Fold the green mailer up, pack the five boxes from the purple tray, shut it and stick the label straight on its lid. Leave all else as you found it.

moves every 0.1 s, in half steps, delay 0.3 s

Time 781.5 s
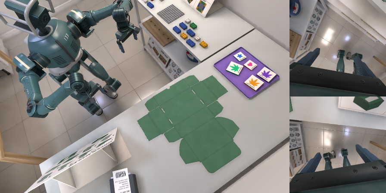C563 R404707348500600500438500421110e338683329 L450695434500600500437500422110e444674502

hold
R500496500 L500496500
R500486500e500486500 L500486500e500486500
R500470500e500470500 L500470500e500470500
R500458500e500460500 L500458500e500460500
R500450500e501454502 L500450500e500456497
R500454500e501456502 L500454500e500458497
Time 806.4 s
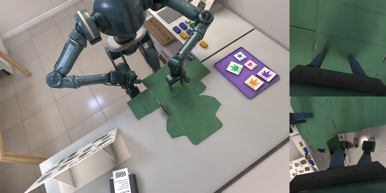C563 R463730390548582530431557456000e360675366 L518740382504600493415500447072e559675447

R532550517483502527500
R518544509488500520500
R507526502493500511500
R503510500
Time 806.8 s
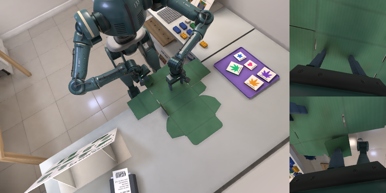C563 R474738397527595517420532450000e387684358 L518740382504600493415500447072e559675447

hold
hold
hold
R511462504501498504500e525478490
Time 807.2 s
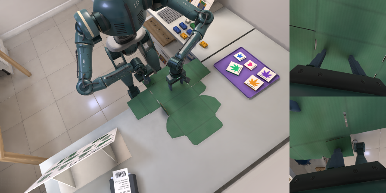C563 R475741398520597511418523448000e397686358 L518740382504600493415500447072e559675447

R518420509496498508500e552458481
R521410506495498509500
R520424502495498509500 L503518503500498500460
R522460489494498508500 L511486504500498500460
R523496478491500508500 L525454508498496504460
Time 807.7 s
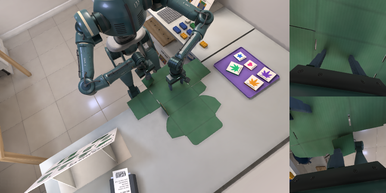C563 R478730399516598509417518447000e402682356 L518740382504600493415500447072e559676447

R522510474489500506500 L546452506491496515460
R525518474488500505540 L570476507488500523460
R530544473487500506540 L585494505487502529460
R531568472487500506540 L589500504486500530464
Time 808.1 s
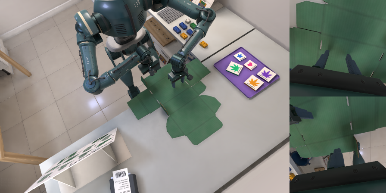C563 R483724396510599503417510446000e412676355 L522734383501600491416497446049e562674449

R522574479491500505540 L590502506486500530500
R512568490494500502540 L590502506484502531500
R505546496497500500534 L590500506484502531500e507504541
R500524500 L588504506486502530500
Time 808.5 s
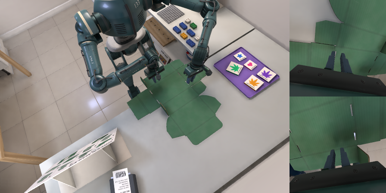C563 R489734390505600494416501445022e419678357 L541732384480596481419473448013e569673465

R500516497 L575522503486500527500
R502516499 L553540498486500524500
L515532487488502520500
R501506502 L483514480490500516500
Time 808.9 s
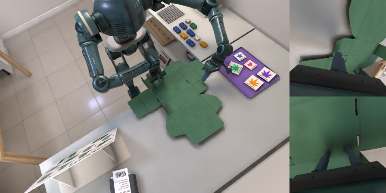C563 R490743389505600492416500445057e420682359 L560733385457586471428448453000e571675474

L467506478492500512500
R500500500 L467506478493500511500
R502482499 L480504485495500507500
R505464493500500500528e505474491 L494500492
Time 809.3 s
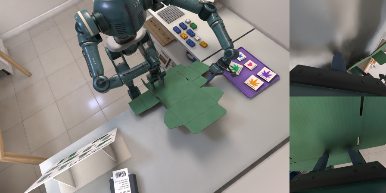C563 R490744389505600492416500445060e420683360 L562738382445575464437434458000e568681472

R515466480e509474492 L499494496
R524480463
R530490452 L499496498
R533496449 L500496497
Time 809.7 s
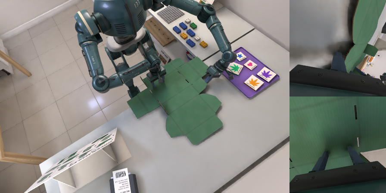C563 R491739388505600492416500445067e420680359 L558739379442572462440431461000e567684470

R533500449 L500496497
R530506455 L500496497
R518520472
R507532489
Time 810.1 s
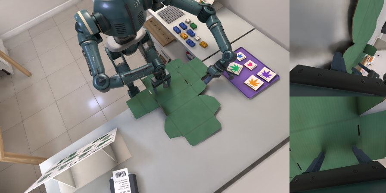C563 R497737377504600492416500445088e423678358 L558738378442572462440431461000e567683470

R500534497
R499530498 L496496498
R499530498 L484478487503500495500
L468460474507500489500
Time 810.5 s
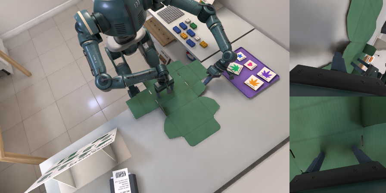C563 R501741372505600492416500445088e425679360 L558737378442572462440431461000e567683469

L456460466512500483500e507466474
L451474463517500476500
L447492461520500474500
L447512461520500474500
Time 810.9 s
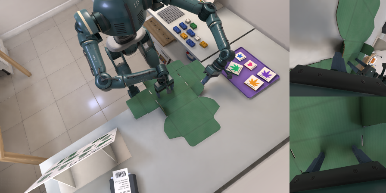C563 R501741372505600492416500445088e425679360 L553731375446577465436436458000e568680469

L452534464518500472500
L462548469517500473500
L476550481515500477500
L488542489512500483500
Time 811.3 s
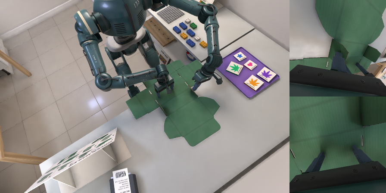C563 R501741372505600492416500445088e425679360 L541730367464590477424457451000e566674457

L496526495506500492500
L499506498
L500470503e511478504
L499432511
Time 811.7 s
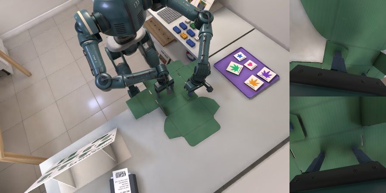C563 R501741372505600492416500445088e425679360 L536739364480597486419476447000e559675445

L502428534495500507500
L504450559493500514500
L509470578491500518500
L510482590490500519500
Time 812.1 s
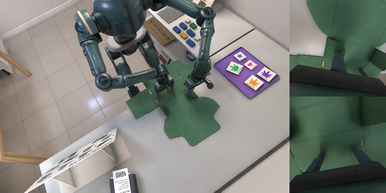C563 R501741372505600492416500445088e425679360 L536729366479597486419475447000e561670446

L509488596490500519500
L508492595490500519500
L505500594493500516500
L502510594495502512500e505484607
